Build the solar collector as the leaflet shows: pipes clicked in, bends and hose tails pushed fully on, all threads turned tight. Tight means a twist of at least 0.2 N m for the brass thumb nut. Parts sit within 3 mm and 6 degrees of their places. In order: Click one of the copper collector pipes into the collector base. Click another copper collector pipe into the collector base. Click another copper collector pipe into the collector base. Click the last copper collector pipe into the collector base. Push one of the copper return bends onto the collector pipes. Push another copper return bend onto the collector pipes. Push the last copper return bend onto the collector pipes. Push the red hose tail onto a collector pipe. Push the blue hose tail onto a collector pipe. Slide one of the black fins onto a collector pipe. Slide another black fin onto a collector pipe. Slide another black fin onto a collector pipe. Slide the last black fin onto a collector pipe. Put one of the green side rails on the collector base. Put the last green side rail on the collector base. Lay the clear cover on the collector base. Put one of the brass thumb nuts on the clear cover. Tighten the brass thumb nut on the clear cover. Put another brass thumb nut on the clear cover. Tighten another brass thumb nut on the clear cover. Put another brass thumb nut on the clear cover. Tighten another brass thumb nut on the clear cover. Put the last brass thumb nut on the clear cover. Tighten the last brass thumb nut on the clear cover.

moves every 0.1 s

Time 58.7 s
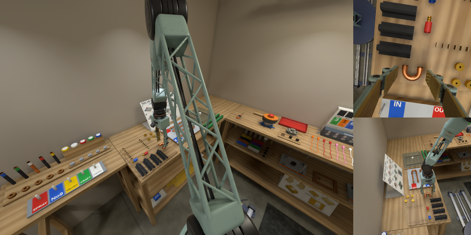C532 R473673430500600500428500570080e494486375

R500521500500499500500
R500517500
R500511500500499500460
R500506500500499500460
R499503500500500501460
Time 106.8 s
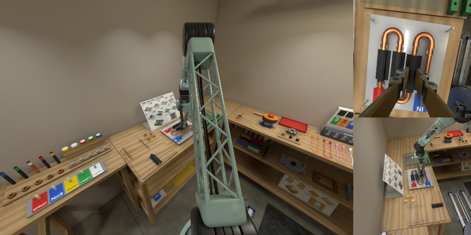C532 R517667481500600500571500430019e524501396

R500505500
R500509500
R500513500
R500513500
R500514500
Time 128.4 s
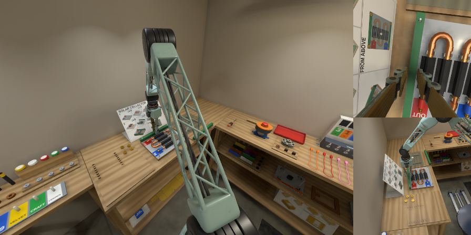C532 R453674468500600500571500430027e485506391

hold
hold
R500491500
R503481500500500500504
R518474502
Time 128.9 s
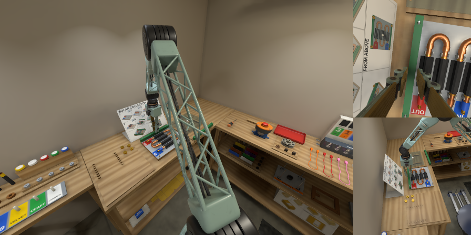C532 R454669468500600500571500430031e486503390

R535476504
R552484505
R560492506
R564498507500499500500
R565500507
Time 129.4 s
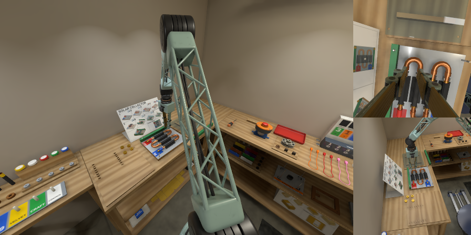C532 R483663471498600500572501431031e503496389

R565500506
R564500507
R563500506
R564500506500499498500
R564500506
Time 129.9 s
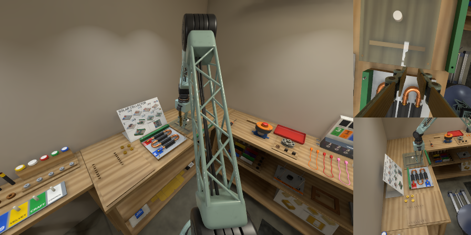C532 R518663475498600500573502431031e523495391

R564500507
R564501507
R564500507
R562500507500499498500
R558500506
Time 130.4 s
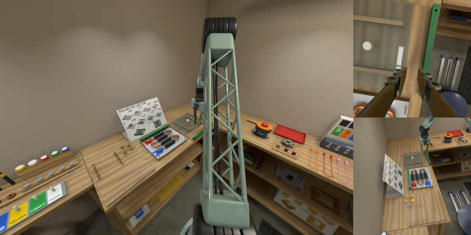C532 R551663479498600500573501432031e543497393

R549501505
R538501504
R526500503
R516500502
R508500501
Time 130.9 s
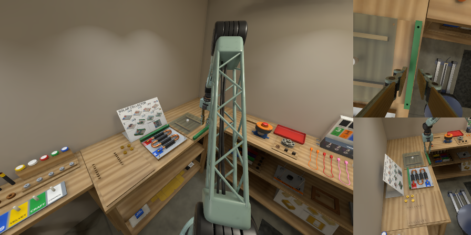C532 R567663481499600500573501432031e553500394

hold
hold
hold
hold
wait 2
R499500499
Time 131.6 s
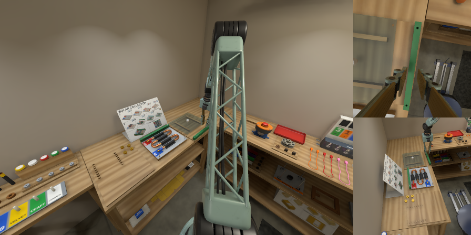C532 R567663481500600500573500432031e553500394

hold
hold
hold
R500506500
R499513500
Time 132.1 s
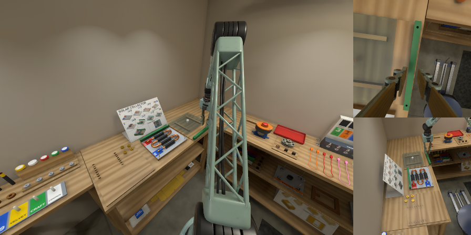C532 R567665481500600500573500432031e553500395

R499521501
R499525501
R499524500
R499520500
R500513500
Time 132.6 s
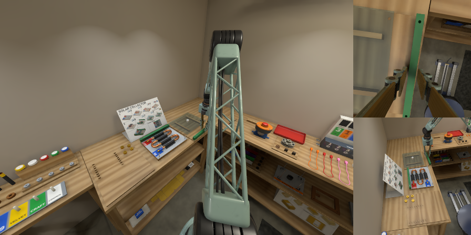C532 R566676481500600500573500432031e553507400

R500509500501500500469
R500504500
hold
R500501500
hold
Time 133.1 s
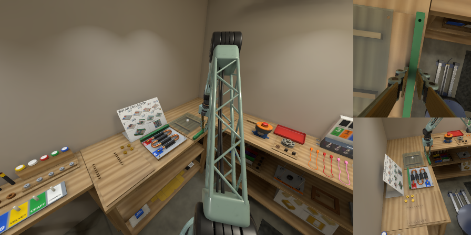C532 R566678481500600501573501432021e554508401

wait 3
R500492500
R500481499
R496465496
R489458492499500500500
R473462480
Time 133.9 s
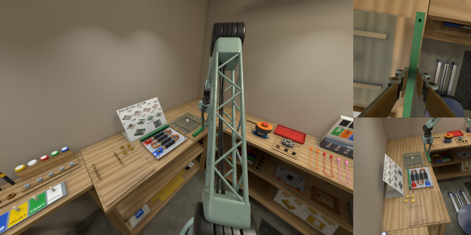C532 R564666480500600501573501432021e552499394

R459475470
R451488464
R450495462499501500500
R450500462498501501500
R449500462
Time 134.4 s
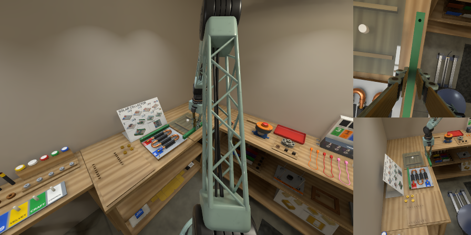C532 R540659461501600502572500431021e537485381

R449500462
R449500461498501501500
R449500462
R449501462
R451501464498500502500
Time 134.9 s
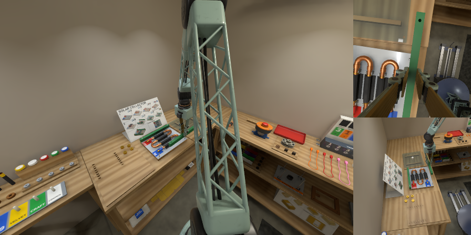C532 R514659440502600502572500430021e521477371

R454501466
R462503472498501502500
R470504478
R482507486
R491509494
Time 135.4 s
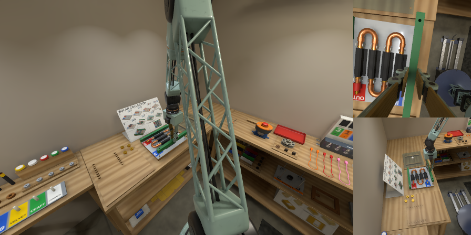C532 R496660426501600501571500430021e510475366

R498507499
hold
hold
hold
R498502500
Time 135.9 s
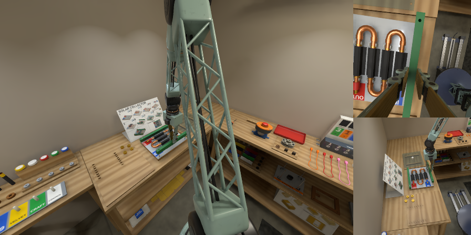C532 R495662426500600500571500430021e510476367

R498503500
R498504500
R500503500
R500504500
R500504500
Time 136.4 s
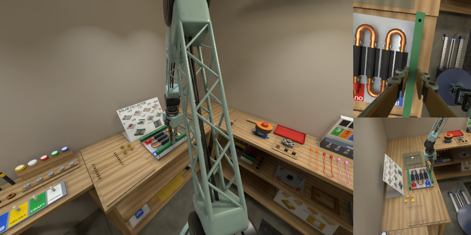C532 R495664426500600500571500430021e509477369

R500504500
hold
R500501500
hold
hold
R500502500
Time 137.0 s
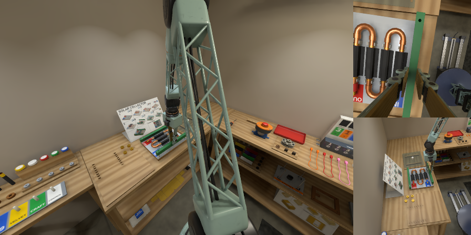C532 R495665425500600500571500430021e509478369

R500504500
R500506500
R500505500
R500503500
hold
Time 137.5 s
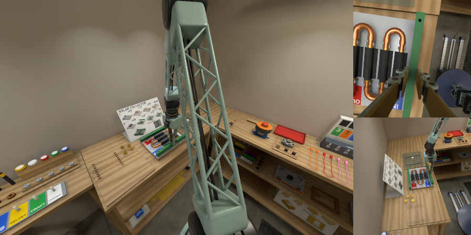C532 R495668425501600501571500430021e508479371

hold
hold
R500500500
R500502500
R500505500
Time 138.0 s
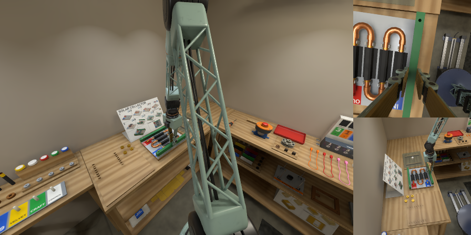C532 R495668426500600500571500430021e508479372

R500506500
R500506500
R500505500
R500505500
R500505499
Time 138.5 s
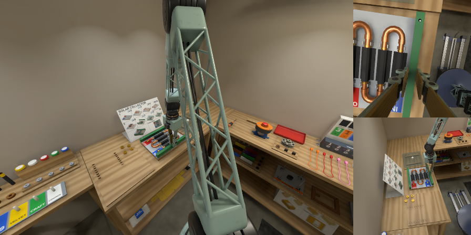C532 R495671426500600500571500430021e508481374

R499506500
R500505500
R500504500
R500503500501500500510
R500502500
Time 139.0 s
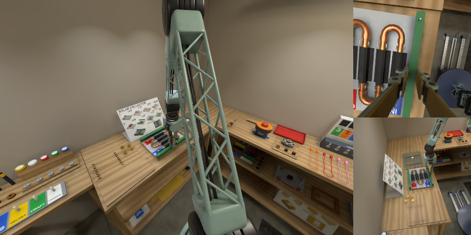C532 R495674425500600500571500430021e507483376

R500501500
R500501500500500500500
hold
hold
R500491500
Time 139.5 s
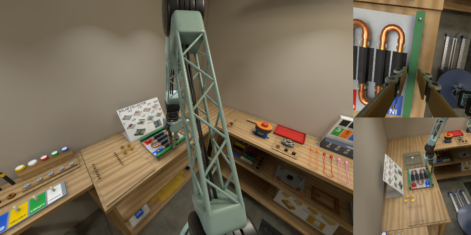C532 R495674425500600500571500430031e507483376

R501482503500500500514
R506475515
R513476530
R519483545
R522491554500499500500
